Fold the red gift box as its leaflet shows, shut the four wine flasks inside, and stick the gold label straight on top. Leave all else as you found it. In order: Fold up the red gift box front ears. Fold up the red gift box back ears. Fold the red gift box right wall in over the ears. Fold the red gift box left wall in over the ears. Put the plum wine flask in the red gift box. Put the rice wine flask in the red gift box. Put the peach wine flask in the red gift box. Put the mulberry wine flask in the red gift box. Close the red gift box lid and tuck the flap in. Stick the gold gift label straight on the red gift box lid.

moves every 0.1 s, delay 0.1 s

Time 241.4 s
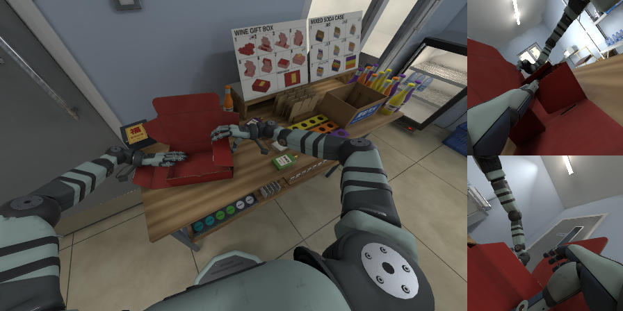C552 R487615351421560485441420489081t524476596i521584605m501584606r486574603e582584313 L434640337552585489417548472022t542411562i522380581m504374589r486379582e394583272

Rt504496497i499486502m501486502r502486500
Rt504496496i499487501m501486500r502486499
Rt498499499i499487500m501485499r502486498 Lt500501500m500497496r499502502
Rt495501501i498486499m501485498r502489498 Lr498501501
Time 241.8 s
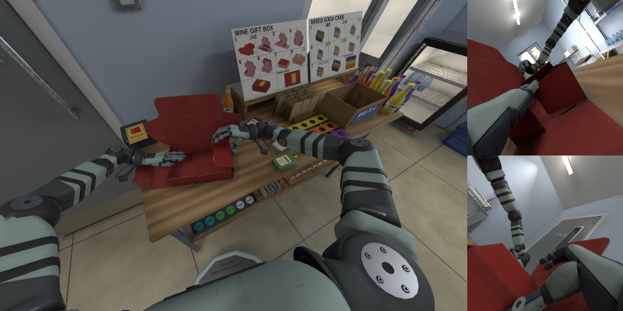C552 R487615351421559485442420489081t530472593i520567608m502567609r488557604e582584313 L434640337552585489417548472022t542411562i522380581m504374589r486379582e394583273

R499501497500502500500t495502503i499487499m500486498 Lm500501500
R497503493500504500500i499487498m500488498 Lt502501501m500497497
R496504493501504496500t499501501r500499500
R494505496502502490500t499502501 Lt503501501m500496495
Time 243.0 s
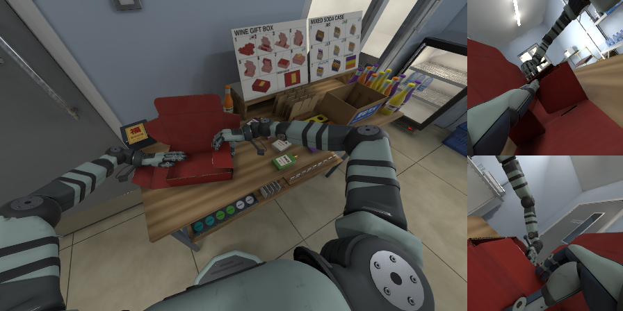C552 R484620349437577491424436489059t530474595i518546605m503546605r490546602e582574314 L434640337553584490417548472023t543412562i522380581m504374589r485378582e394583272

R494509498502501485500t504504501 Lt498500502m500498497
R494511498503501482500t500504502 Lt501501502m500497496
R496508499502500489500t500505502 Lt498500502r499501501
Rt501505503m501500499 Lt500501501
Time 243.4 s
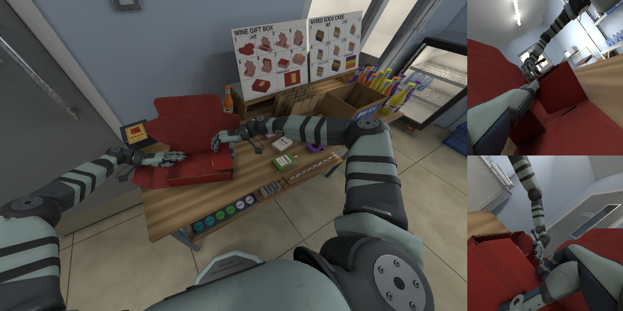C552 R483622349448585492416447488057t534476595i518546605m503546605r490546602e578568315 L434640337553584489417548472022t543412562i522380581m504375591r485379582e394583272

Rt502505503 Lt499501501
R499500500 L500500500500500500500
Rt497501500 Lt502501501r499501501
Rt493496497m499500501
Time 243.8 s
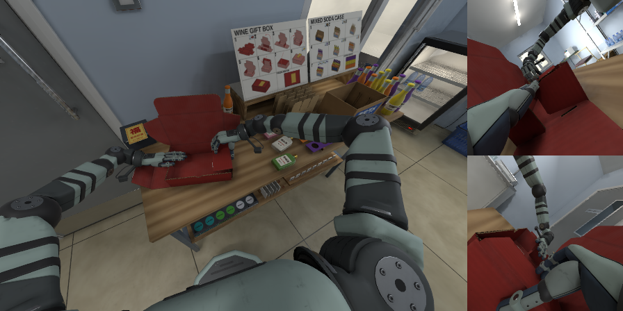C552 R483624349453588493413453487054t536479597i518546605m504546605r490546602e577566316 L434640337553584490417548472023t542412562i522380581m504374589r485379582e394583272

Rt494491494 Lt500500501
Rt504493495 L501502497t501501501
R501501499500500499500t509495495 L501503497t500500501
R501505498501500494500t504497496 L501507495498500500500
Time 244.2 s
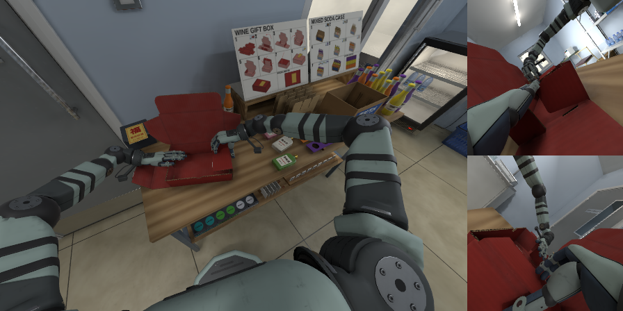C552 R483624349453588493413452487062t532472592i518545605m503546605r490546602e578566315 L434640337553584490417549472023t543412563i522380581m504374589r485379583e394583272

R500509497502500487500t495499499m501500500 L502510493496501500500t499500500m500501500
R499511498503500482500t495501501m501500499 L502510493t498500500m500497496
R499512499504501478500t501504504 Lr500501501
R500512500505501476500t504505504m500499499 Lr500501502
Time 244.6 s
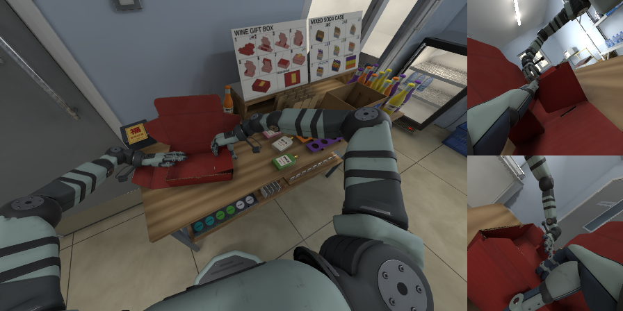C552 R484627348467594495407467486065t534469589i518545605m504546605r490546602e573561317 L434640337553584488417548472021t540411562i522380581m504375591r485378581e394583272

R501511499507501476500t503506504m500498499 Lm500497496
R503509499509501476500t499506504i499500500m499497500 Lt502501502
R504507500509501477500t499506503m499496500 Lt503502502m500501500r500502503
R503504500506501485500t501503501i499499500m499495500 Lt502501501m500497497r500503504
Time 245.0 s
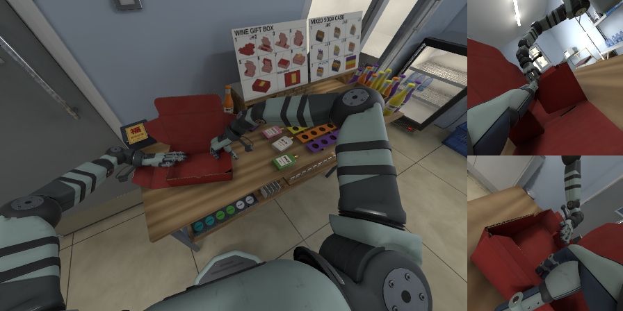C552 R486631349501600504401502486059t537475594i518546605m504546605r490546602e561549317 L434640337553584489417548472022t539411562i522380581m504374589r485377580e394583272

Rt504498498
Rt507495496i500499500m501497499 Lr499504505
Rt507496496i501500500m502498497 Lt503501501m500500499r499505505
Rt506497497m502500497 Lt502501501m500500499r499505505
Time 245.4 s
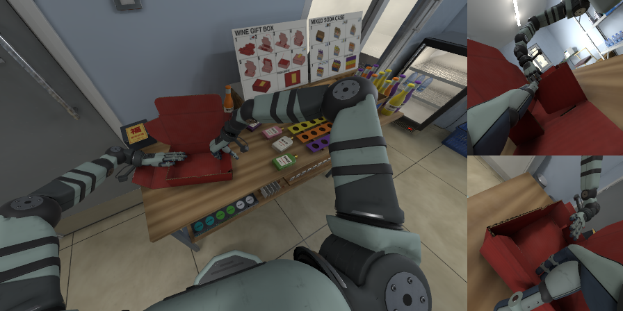C552 R487632349514599510402516487057t540476594i517545606m502545606r490546602e555545316 L434640337553584489417548472023t539411562i522380581m504372587r486377581e394583273

Rm502501497 L500500499500500500500t503501501
Lt502501501m500501500r499501500
Ri500500499m500502500 Lt502501500m500497496
Rm499501502 L502501498t500499500
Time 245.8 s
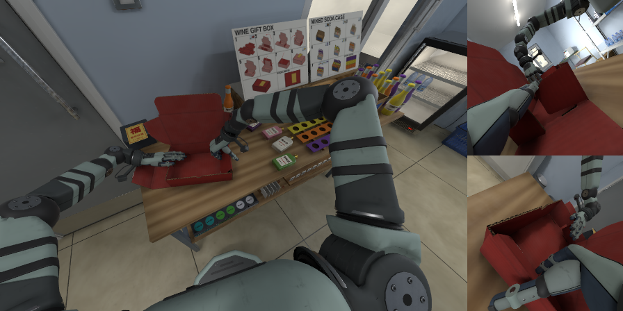C552 R487632349514599509402516487055t546478594i518546606m505545603r490546602e555545315 L434640337553584490417549473022t541412563i522380581m504375590r485381585e394582272

Ri500499499 Lr500498499
Rm499499501
Ri499498500 L502503497498500500500t503501500
R500499500i499498500m499498500 L503508495497500500500t505501500
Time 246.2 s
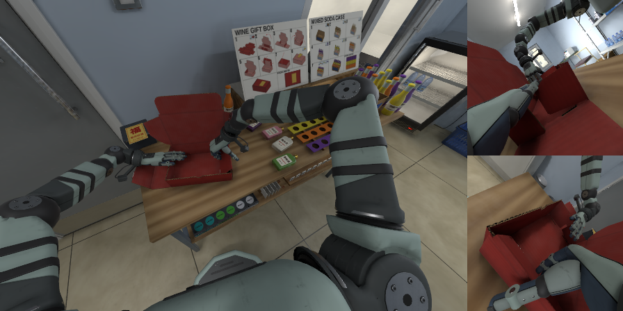C552 R487632349514599509402515487057t546477593i518546605m504547605r490546602e555545315 L434640337553584489417549472022t542411563i522380581m504374589r485378582e394583272

Ri499497500m499498501 L503509495497500500500r499500499
Lt502501500
Ri500498500 Lt504502500m500501500r499501501
Ri501499500m501500499 L502508496t503502501m500497496
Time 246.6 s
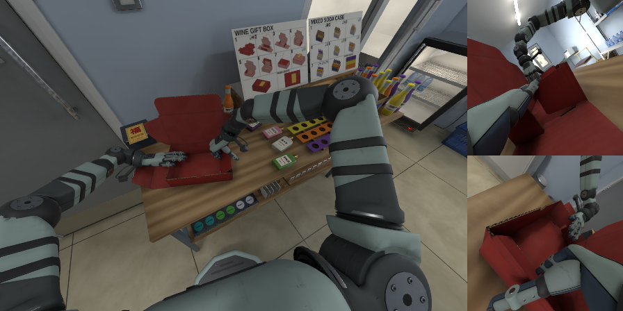C552 R487632349514599510402515487056t546477593i517545605m503545606r490546602e555545316 L434640337553584489417548472022t543411562i522380581m504374589r485377580e394583272

Ri502500500m501501499 Lt505502501
R502502498502501494500i502501500m502502498 Lt504502501r500503503
R504505496505503486500i503505500m500501500 Lt504502501m500497496r500504504
R504507496507504482500i501506500 Lt505503501
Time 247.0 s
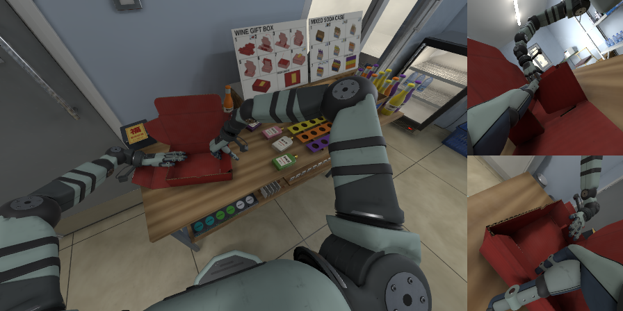C552 R487632349517598510402518488057t546476592i519545606m504545605r490546602e553544316 L434640337553584489417548472022t544411562i522380581m504374589r485377580e394583272

R503507497507504481500i499505500 Lm500501500r499502502
R503507499506503483500i497500500m499498501 Lt507503502m500497497r499501502
R504508499505502487500t502496496i498496499
R504507500503501492500i499495500m499498502
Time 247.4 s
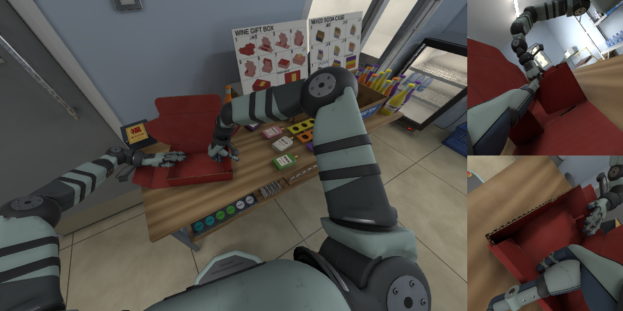C552 R489634348541589518410543495060t546476592i518551606m503546605r490546602e540540313 L435640337553584489417548472022t545412562i522380581m504375591r485378581e395583273

Rt503497496 Lt504503502m500500499r499503503
R504506501t501499499m501499502 Lm500500499
Rt497500501m501501501 Lr499502503
Rt494501502m502502500 Lm500501500
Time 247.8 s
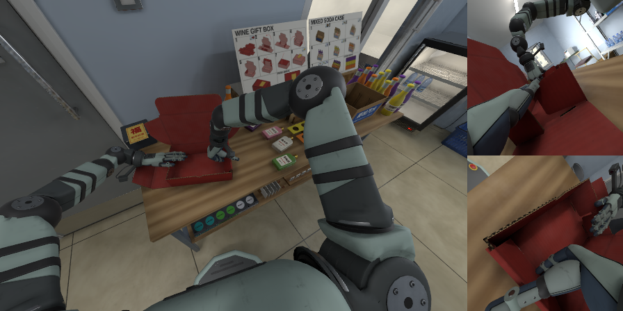C552 R489634348547586520413549496061t546471589i517546606m503544606r490546602e535539312 L435640337553584489417548472023t546412562i522380581m504374589r485379582e395583273

L502508496m500497496
Lt504503502r499502502
Rt480503507i500500499m499499499
Rt480505509i501500499m498498499
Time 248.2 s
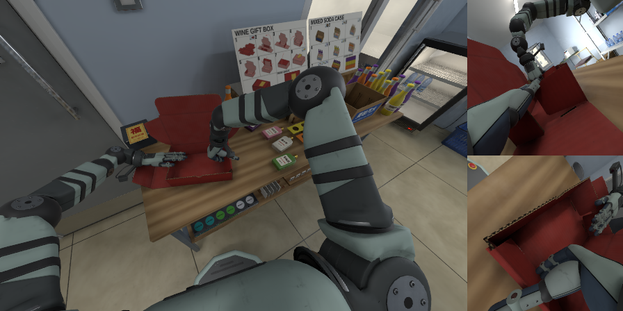C552 R489634349547586520413549497063t543471589i517546606m504547606r490546602e535539313 L435640337553584489417548472023t547413563i522380581m504375590r485378582e395583273

Rt484506508m498497499 Lt503502502r500501501
Rt488506505i501499499m498495499 Lr500502502
R501505502t486502500i500497499m500494498
Rt486499499i499496500m501492498 L502507497t504503502
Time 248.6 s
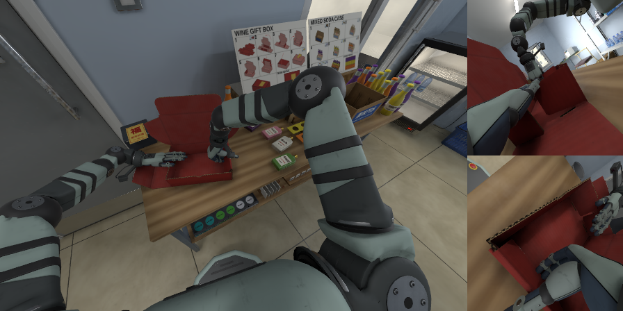C552 R489634348548586520413549497058t527477597i518547605m502547606r490546602e535539313 L434640337553584488417548471023t546413562i522380581m504374589r485379582e395583273

R501505503 L502505497
L502499497m500501500r500501501
L503491497m500497496
R502504501 L504484499500501502500r501500500
